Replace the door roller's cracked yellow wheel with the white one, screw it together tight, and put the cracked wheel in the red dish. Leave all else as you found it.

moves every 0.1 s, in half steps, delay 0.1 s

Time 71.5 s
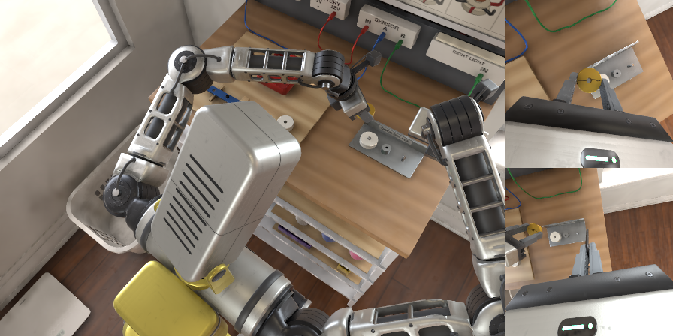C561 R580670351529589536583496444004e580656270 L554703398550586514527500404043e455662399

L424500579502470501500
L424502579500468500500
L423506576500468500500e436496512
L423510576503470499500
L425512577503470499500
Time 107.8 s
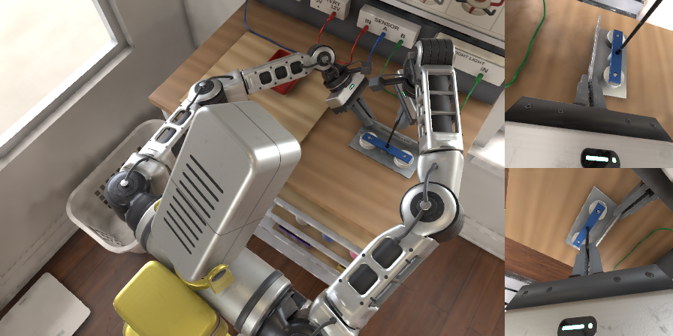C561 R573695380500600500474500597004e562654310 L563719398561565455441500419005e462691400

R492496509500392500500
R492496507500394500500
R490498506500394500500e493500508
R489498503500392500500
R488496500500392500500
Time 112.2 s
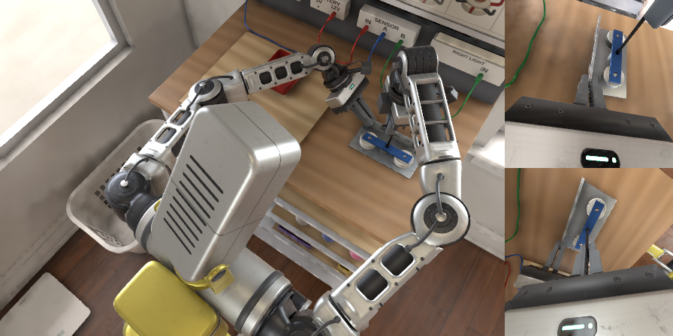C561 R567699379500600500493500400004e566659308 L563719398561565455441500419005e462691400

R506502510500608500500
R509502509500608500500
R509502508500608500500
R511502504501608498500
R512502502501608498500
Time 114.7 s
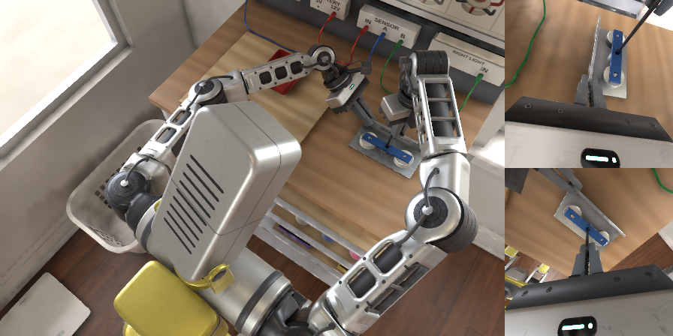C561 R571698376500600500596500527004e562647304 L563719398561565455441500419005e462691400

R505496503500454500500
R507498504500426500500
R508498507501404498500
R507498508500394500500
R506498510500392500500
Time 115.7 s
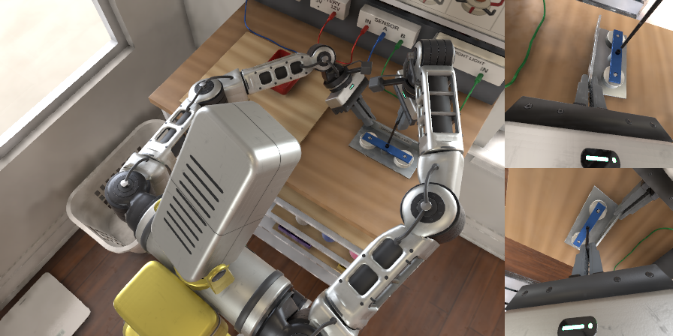C561 R573695380500600500474500597004e562654309 L563719398561565455441500419005e462691400

R492496509500392500500
R492496507500392500500
R491498504500392500500e495498504
R489498503500394500500
R487496502500394500500
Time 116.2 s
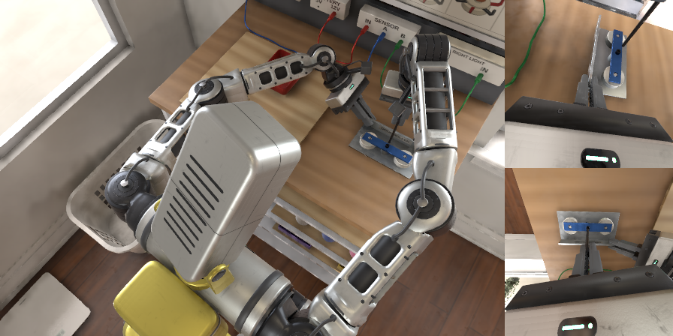C561 R571695382500600500404500528004e561655312 L563719398561565455441500419005e462691400

R489498499500392500500
R489498496500392500500
R491496492500392500500
R493496492500392500500
R496498491500394500500
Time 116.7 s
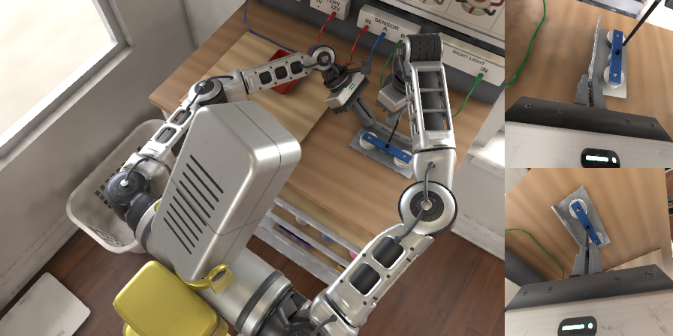C561 R568694381500600500426500433004e562656311 L563719398561565455441500419005e462691400

R494498490499392502500
R497498489499392502500
R500498488500394500500
R502496488500394500500
R506496490500396500500
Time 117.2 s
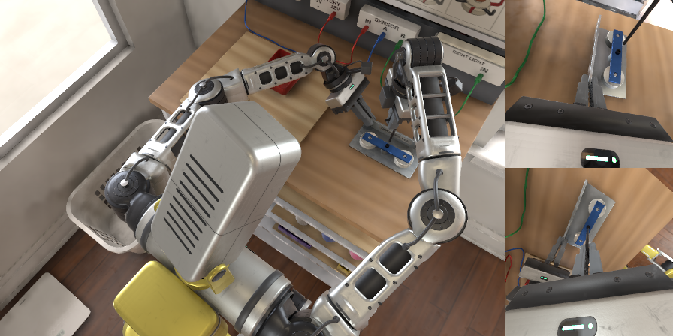C561 R567693378500600500518500402004e565658309 L563719398561565455441500419005e462691400

R506498494500414500500e504498493
R503498495500438500500
R502498497500468500500
R501500498500490500500
R500500500
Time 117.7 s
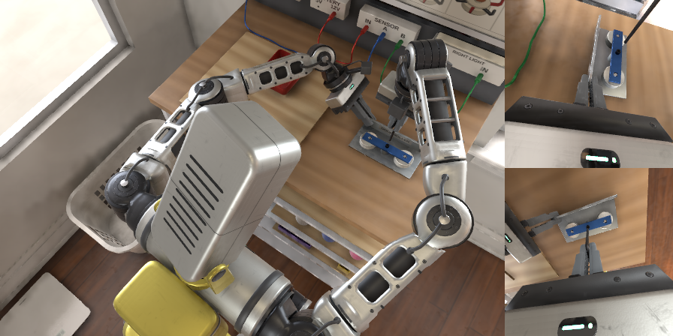C561 R568693376500600500576500435004e567658307 L563719398561565455441500419005e462691400

hold
R500500500
R500506500
R500514500500498500500
R500520500
R498520499
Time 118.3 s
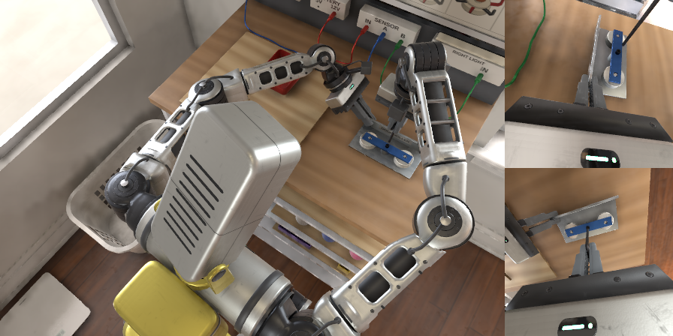C561 R568695377500600500577500436004e567659307 L563719398561565455441500419005e462691400

R498516499
R500512500
R500510500
R500510500
hold
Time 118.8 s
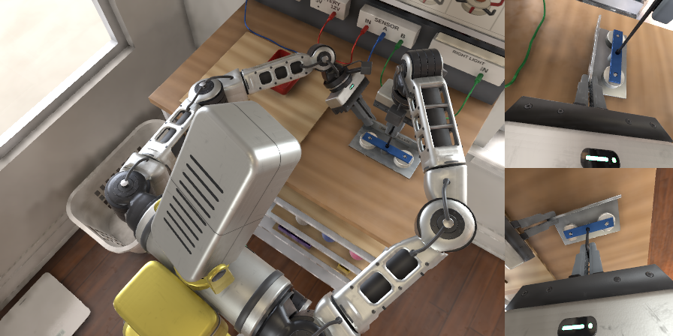C561 R568699376500600500577500436004e569661306 L563719398561565455441500419005e462691400

hold
R499500502500522500500
R495500504500550500500
R496500507500576500500
R495500509500596500500
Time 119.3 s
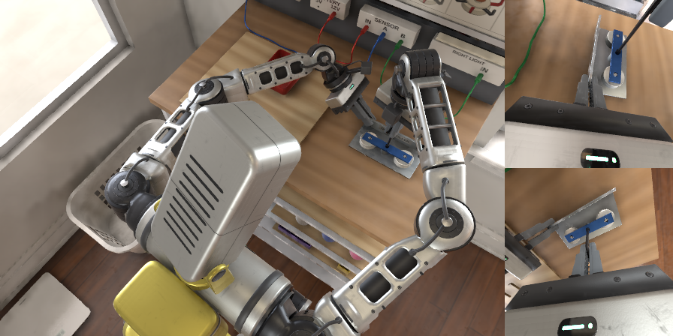C561 R567699377500600500558500419004e569661307 L563719398561565455441500419005e462691400

R497500510500606500500
R499502511500608500500
R500500512500608500500
R503500511501608498500e488488509
R506500510501606498500e489490508
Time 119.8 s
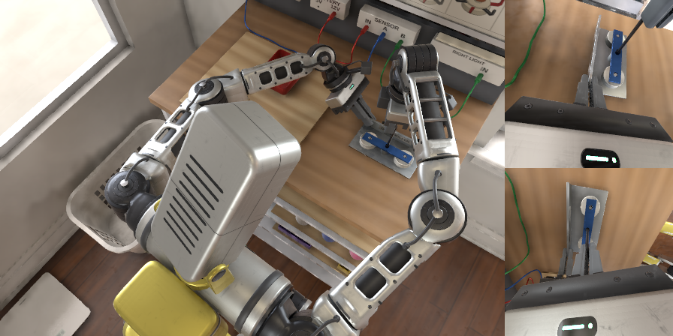C561 R567699380500600499463499407004e566660309 L563719398561565455441500419005e462691400

R509500509501606498500e490494506
R509500508501608498500e493494505
R510500506501608498500e494494503
R512500502501608498500e495494502
R512500500500608500500e496494500
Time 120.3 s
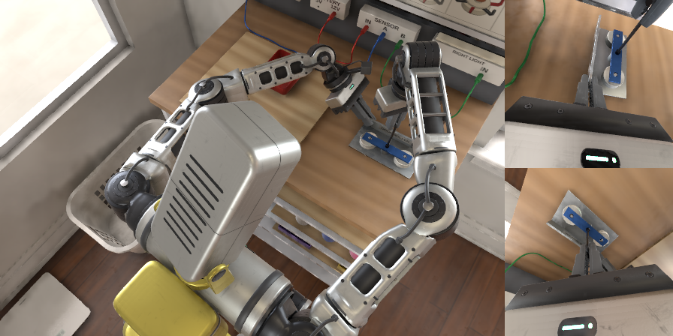C561 R569699382500600500402500483004e563658311 L563719398561565455441500419005e462691400

R511500497500606500500
R509500496501606498500
R510500494501608498500
R508500493500608500500
R507500492500608500500
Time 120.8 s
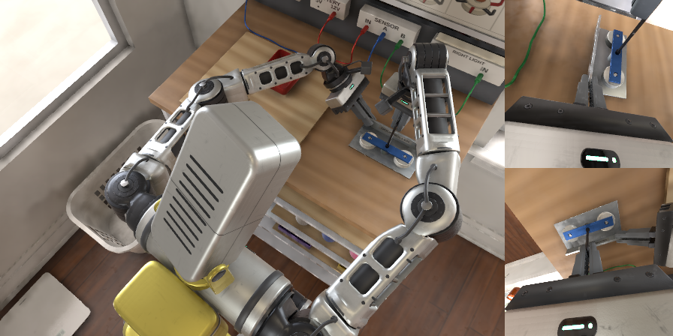C561 R572699381500600500434500575004e563656310 L563719398561565455441500419005e462691400

R504500489500608500500
R502500488500608500500
R500500488500608500500
R497500489498608499500e497482489
R494500490500608500500e495478488
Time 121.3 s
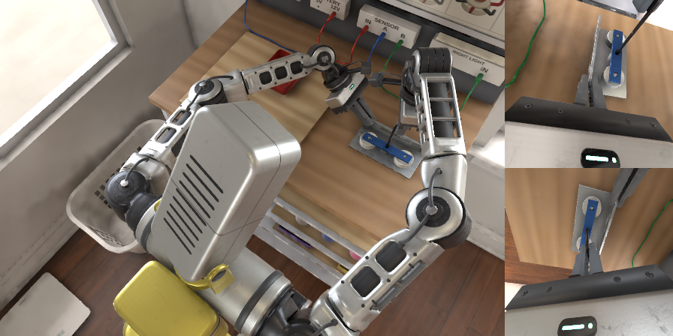C561 R573699378500600500529500596004e564653307 L563719398561565455441500419005e462691400

R493500492500606500500
R492500493499604502500
R491500495499586502500
R493500496500560500500
R497496498500532500500
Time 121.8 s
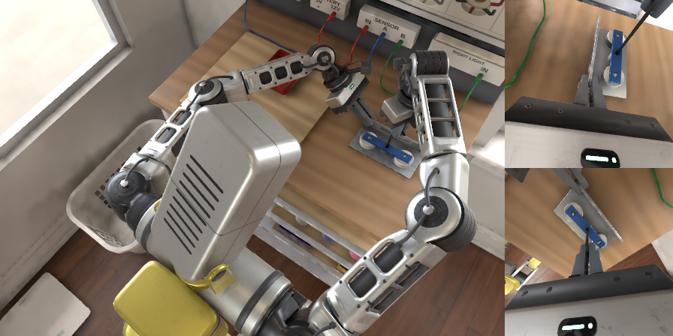C561 R571699376500600500593500536004e563649305 L563719398561565455441500419005e462691400

R498492499
R500486500
R500484500502496501500
R502490501500478500500
R504496500500454500500
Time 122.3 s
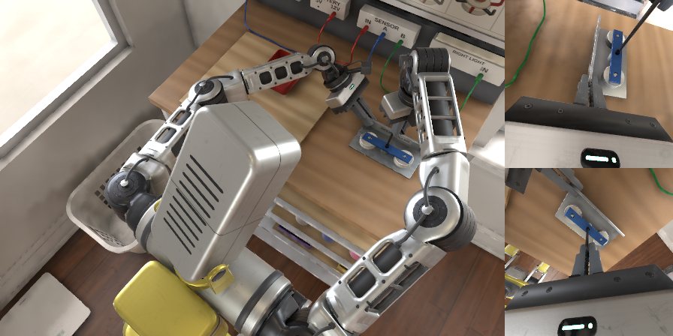C561 R571697376500600500595500531004e562648304 L563719398561565455441500419005e462691400

R507498504500426500500
R509498508500404500500
R507498508500396500500
R506498510500394500500
R503498511501392498500
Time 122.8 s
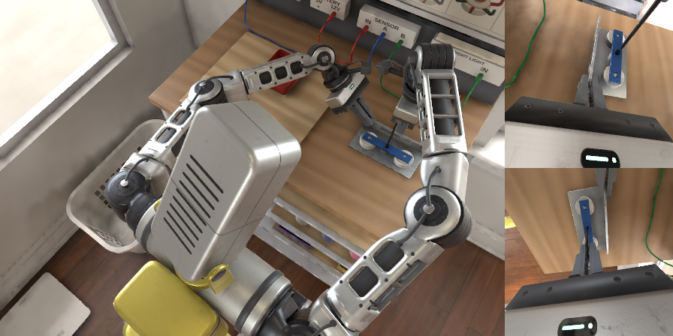C561 R573696377499600500544500590004e563651306 L563719398561565455441500419005e462691400

R500498512501392498500
R499496511500392500500
R497496510500392500500
R495498509500392500500
R492498509500392500500e491502511
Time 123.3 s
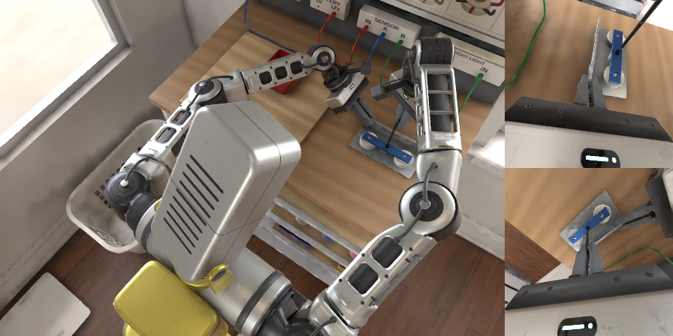C561 R573695380500600500446500584004e562655310 L563719398561565455441500419005e462691400

R491498509500392500500e492500507
R490496506500394500500
R489496503500394500500
R488498500500392500500
R490498497500392500500
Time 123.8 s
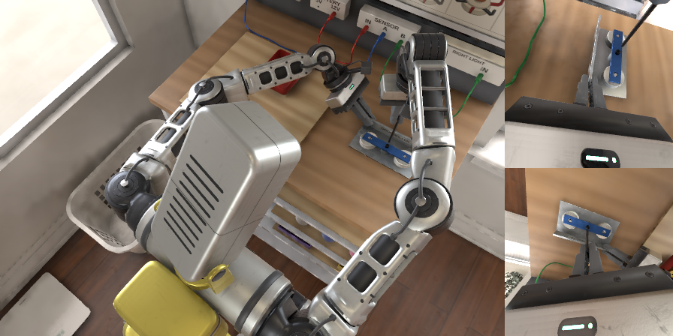C561 R570694382500600500400500499004e561655313 L563719398561565455441500419005e462691400

R491496495500392500500
R491496492500392500500
R491496492500394500500
R493498492499394502500
R496498491499392502500
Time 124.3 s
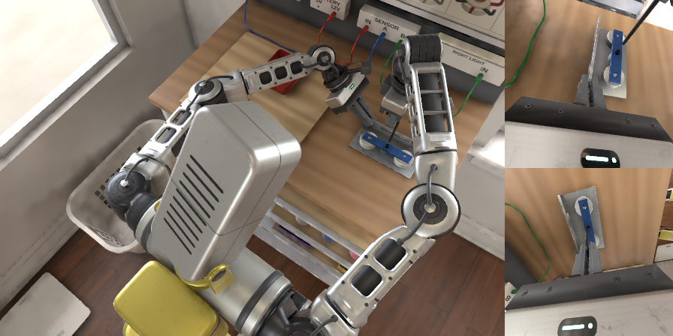C561 R567694381500600500449500414004e563657311 L563719398561565455441500419005e462691400

R500498488500392500500
R501496487500392500500
R502496488500392500500e509498489
R503496490500396500500
R504496493500416500500
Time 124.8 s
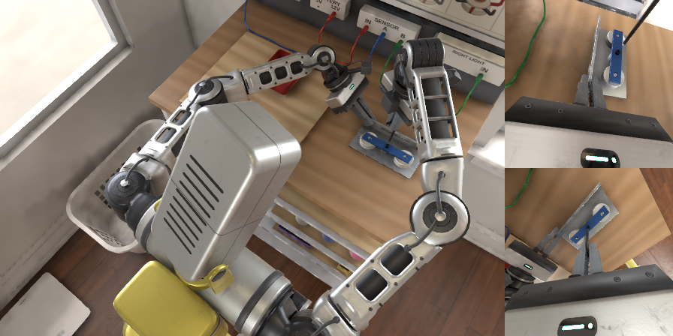C561 R567693378500600500547500412004e566658308 L563719398561565455441500419005e462691400

R505500496500440500500
R501500498500468500500
R500500500500488500500
hold
hold
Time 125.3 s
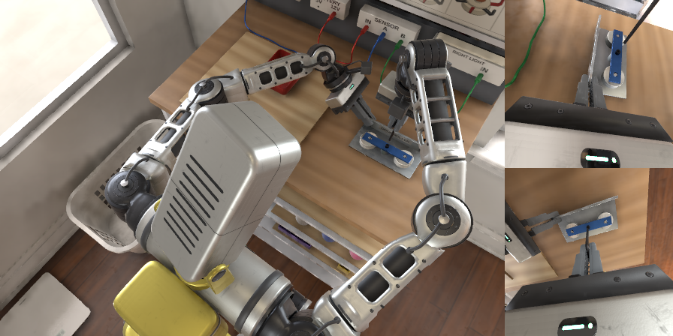C561 R568693377500600500577500436004e567658307 L563719398561565455441500419005e462691400

R499506497
R499514497
R501520498
R501522498
R501518498
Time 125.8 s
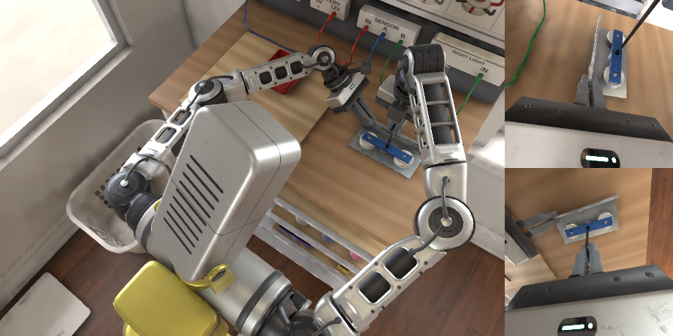C561 R568696376500600500577500436004e568660307 L563719398561565455441500419005e462691400

R500512500
R499510502
R500510500
hold
hold
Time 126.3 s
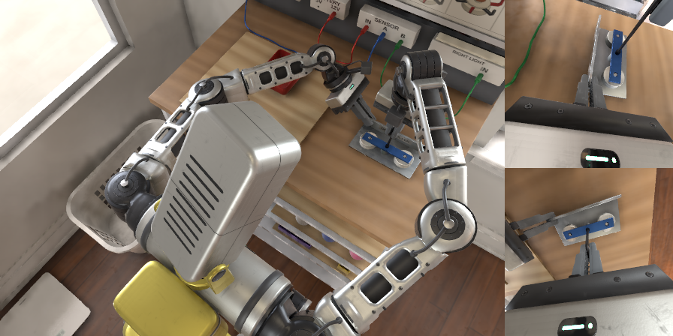C561 R568699376500600500576500436004e569661306 L563719398561565455441500419005e462691400

R497500501500522500500
R496502503500548500500
R494502506498574499500
R495502509500594500500
R497502510500602500500
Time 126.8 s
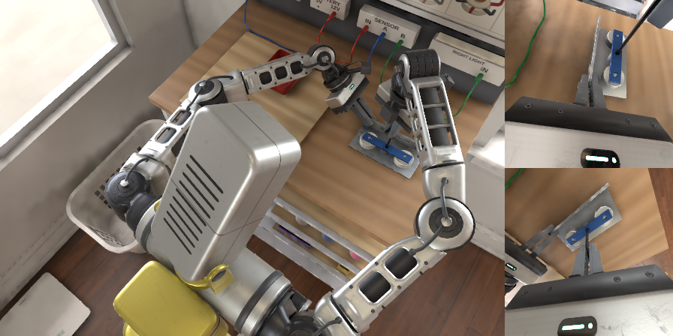C561 R567699377500600500543500410004e568661307 L563719398561565455441500419005e462691400

R499502511500604500500
R500502512500606500500e488488509
R503502511500606500500
R506502510500604500500
R509502509501604498500
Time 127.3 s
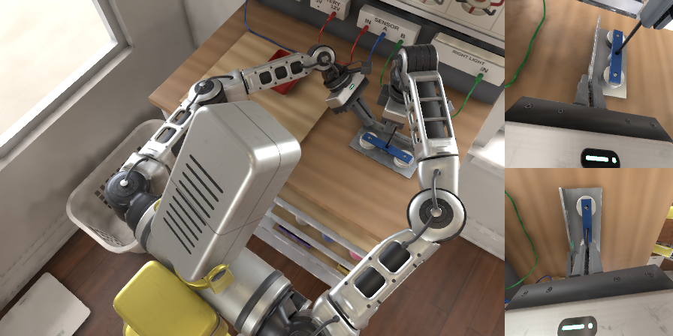C561 R567699380500600500448499415004e565659309 L563719398561565455441500419005e462691400

R509502508501604498500
R510502506500604500500
R512502502500606500500
R512502500501606498500
R510502499499604497500
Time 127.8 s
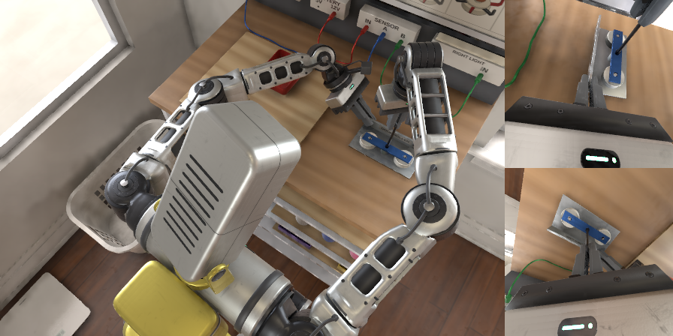C561 R570699382499600500400499497004e564658311 L563719398561565455441500419005e462691400

R511502497498604499500e494490499
R510502494500604500500e498488495
R509502491500604500500e502490492
R508502491500604500500
R506502490498604499500
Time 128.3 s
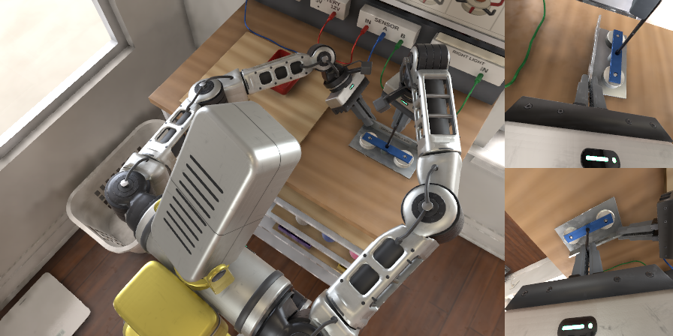C561 R572699380500600500443500582004e563656310 L563719398561565455441500419005e462691400

R503502490500604500500
R501502489500602500500
R500502491500584500500
R499500493498560499500
R499496497498532499500
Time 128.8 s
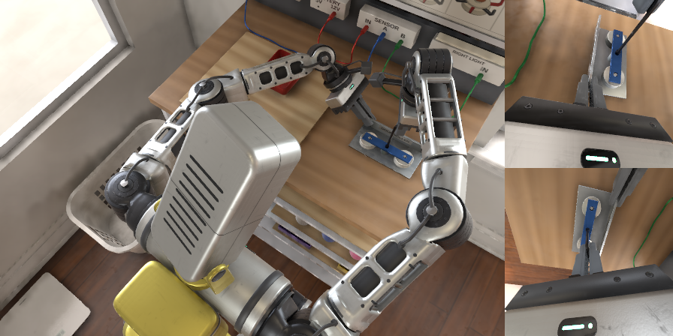C561 R573699378500600501527499596004e564653307 L563719398561565455441500419005e462691400

R500490500
R500474500
R500464500500496500500
R499476502500478500500
R500492504500458500500
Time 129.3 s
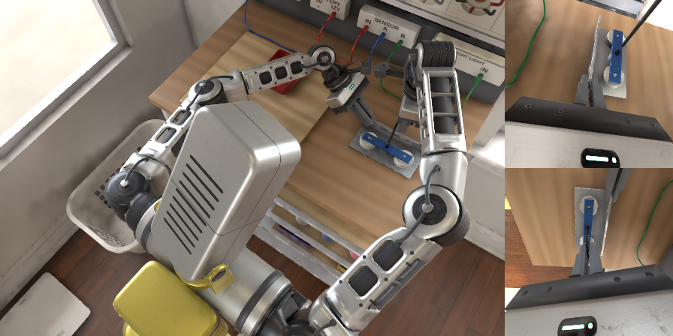C561 R573694378500600500532500595004e563651307 L563719398561565455441500419005e462691400

R501498507500432500500
R500498509500412500500
R498496508500404500500
R495496509500406500500
R496498507500422500500
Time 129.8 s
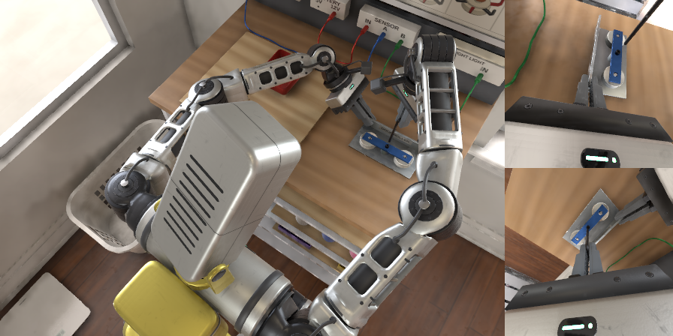C561 R573693380500600500460500592004e562653310 L563719398561565455441500419005e462691400

R497500505500444500500
R499498502500470500500
hold
hold
R499508502
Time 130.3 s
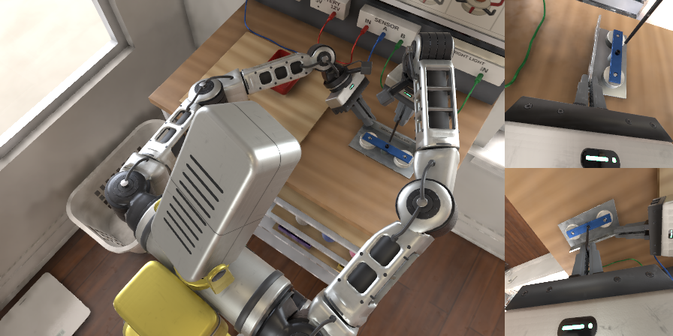C561 R572693381500600499431500572004e561654311 L563719398561565455441500419005e462691400

R499516502
R500520500
R500520500
R500518500
R500514500e501498494
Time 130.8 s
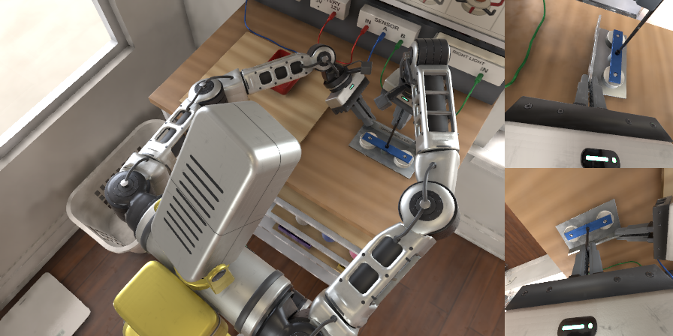C561 R572697381500600499431500572004e562656311 L563719398561565455441500419005e462691400

R500510500
R500508500
hold
hold
R501502498500520500500
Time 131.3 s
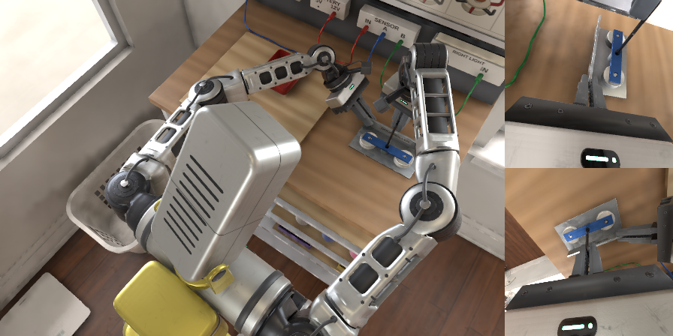C561 R572699381500600500431500573004e563656310 L563719398561565455441500419005e462691400

R502502497500544500500
R504502493500568500500
R503502490500588500500
R501502489500598500500
R500502488499598502500
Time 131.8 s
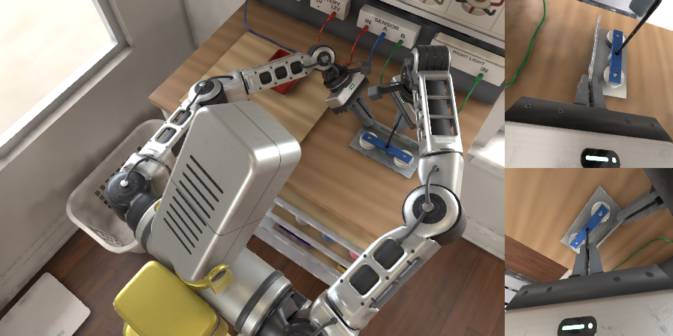C561 R573699379500600500482500598004e564654309 L563719398561565455441500419005e462691400

R499502490499588502500
R498502492500576500500
R497502494500562500500
R497502496500550500500
R497502496500540500500
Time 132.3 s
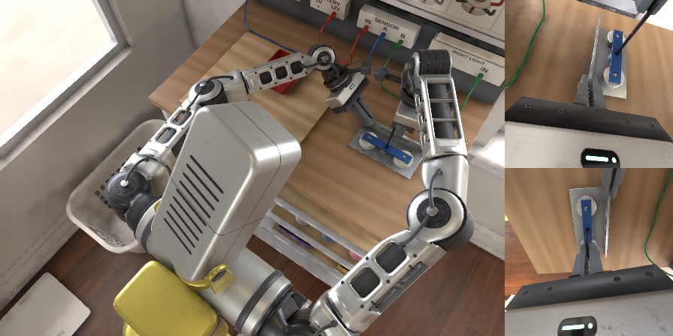C561 R572699377500600500549500587004e564652306 L563719398561565454440500420005e462691400

R498502499500532500500
R498502499
R500502500500508500500
hold
hold
R499502502500492500500
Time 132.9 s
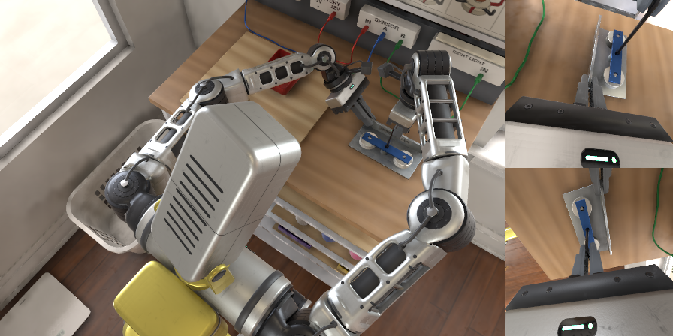C561 R572699377500600500563500578005e564651305 L563719398561565454440500420005e462691400

R501502503500480500500
R503502504500474500500
R501502503500474500500 L500498500500498500513
R501502503500482500500
hold
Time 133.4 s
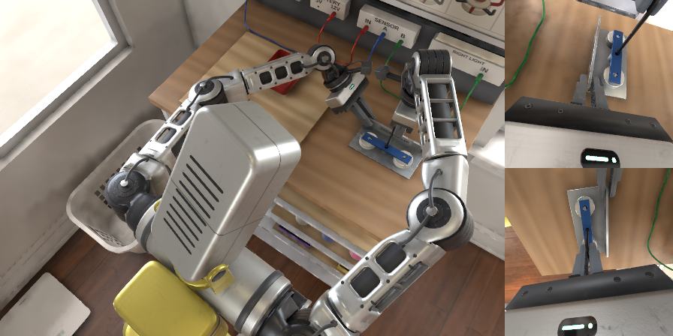C561 R572699377500600500549500587004e564652306 L563719398561565454440500420018e462691400

hold
R500498500 L498500503
R500484500 L488490509
R497466501502498501500 L475476516
R485456503507490499500 L459460520499504497500
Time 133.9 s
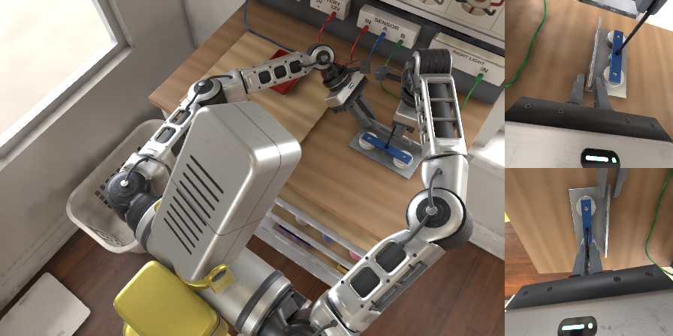C561 R573698377500600500546500589004e564652306 L562718399561565455441500419018e461690400

R471460507516480500500 L445450520499508493500
R458468509522472501500e511476465 L430446511498514487500
R448476510528464504500e516482459 L420446499494522483503
R443478512530460503500 L414446493493524480500e429506520
R443478512533460502500 L415446491494524478500e429504515
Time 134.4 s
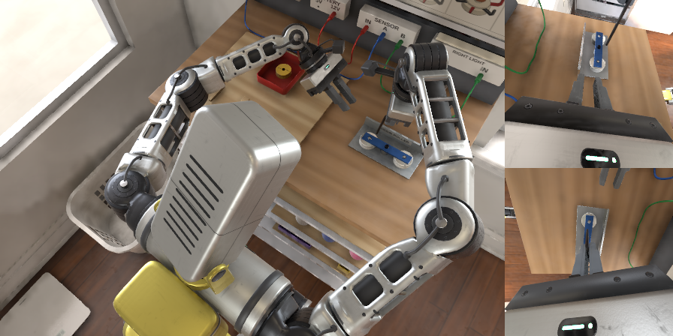C561 R564689379497599516527486595004e565647299 L546705403562558447433504426021e446689407

R440480510533460502500 L413444492495526476500
R440482510532460500500 L413444492495526476500
R440486512534462496500 L417446492494522478500
R440490512535462495500 L423452494494520478500
R440492510536464493500 L441462495495516484500
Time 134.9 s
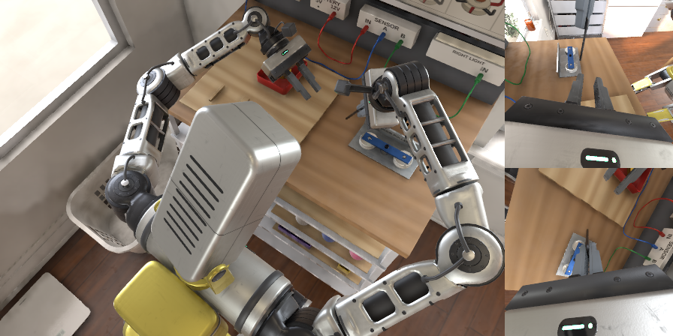C561 R547684383487589543490456589004e571648290 L523690401560542432421517441021e428691409

R440494510537466491500 L461474496497512489500
R441496511538466489500 L480486498
R442496509536466488500 L494498499498502499500
R449498506531472490500
R460498505525478493500
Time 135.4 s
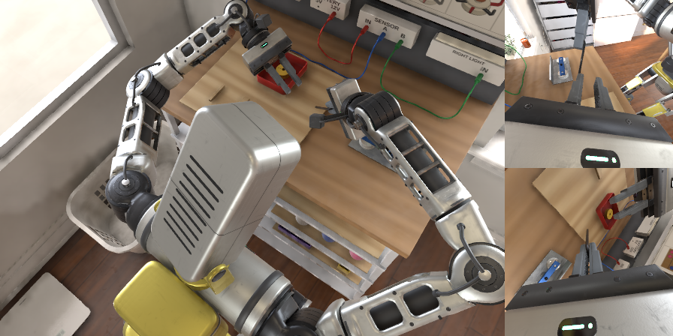C561 R531682385477572565459432561004e575652285 L513684400557535426418523448021e423692409

R477498503515486497500
hold
hold
hold
L509504489
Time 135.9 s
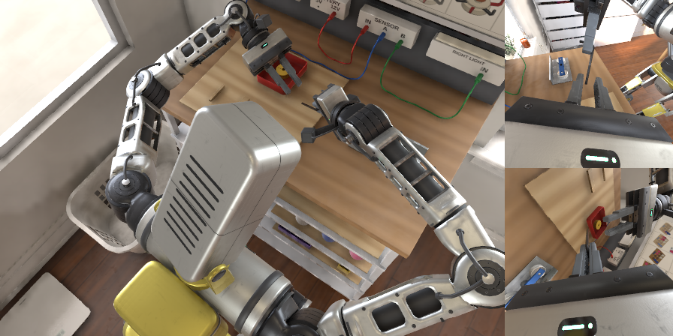C561 R525682386471565571451427547004e576654285 L513684400557535426418522448021e423692409

L518510476
L526516466
L529518466
L525516468
L519512474
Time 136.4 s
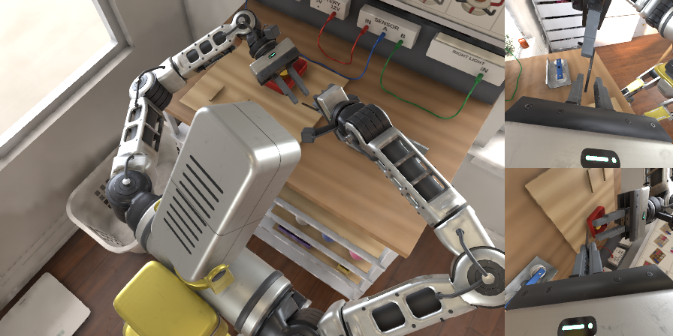C561 R525682386471565571451427547004e576654285 L518687394557535426418522448021e425694409

L511506485
hold
hold
L500500500500500500479
hold
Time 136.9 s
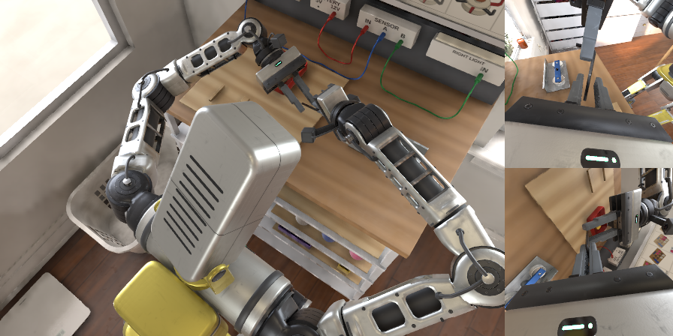C561 R525682386471565571451427547004e576654285 L521688390557535426418522448021e426695409

hold
hold
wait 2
R500500500500500500521
hold
hold
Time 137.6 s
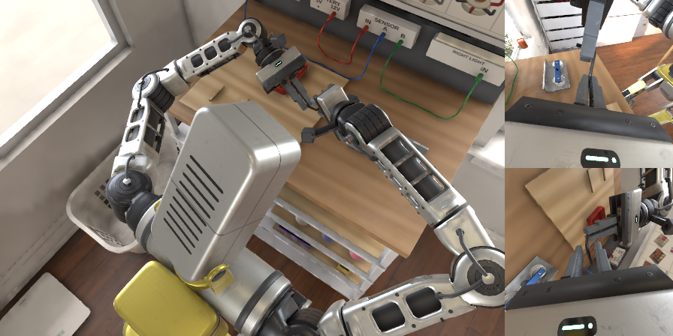C561 R525682386472565571451427547025e576654285 L521689390557535426418522448004e425695409

hold
R503494495
R507484483
R513470468500500500504
R517456457
R518442455500500500516 L493504505503498504500
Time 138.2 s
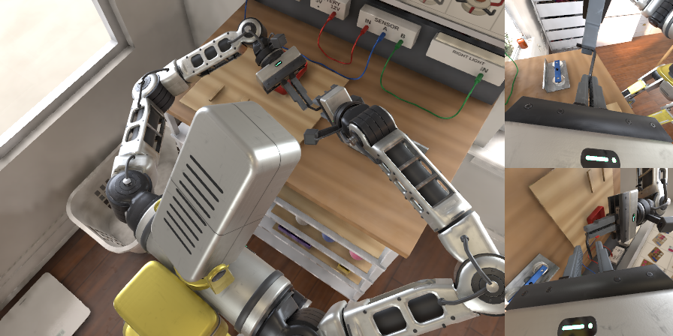C561 R527678382472565571451427547027e577653281 L521688390557535426418522448004e426695409

R515434460 L479510513505496507500
R512438470500500500507e494482474 L459520525508494514500
R508454477 L440528533511490522500
R505472487 L429532540513486526500e437476494
L425536543515486527500
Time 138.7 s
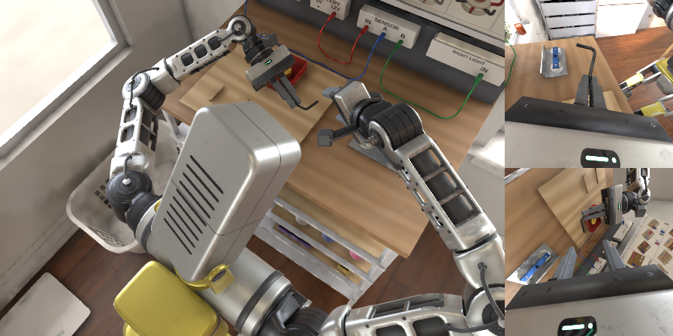C561 R531663373472565571451427547050e577650272 L512693395556545431419517445004e418693409

R500498500 L424536545515486527500
L424536545515486527500
L423534544515484527500
L422534546513482526500
L423534546514482524500
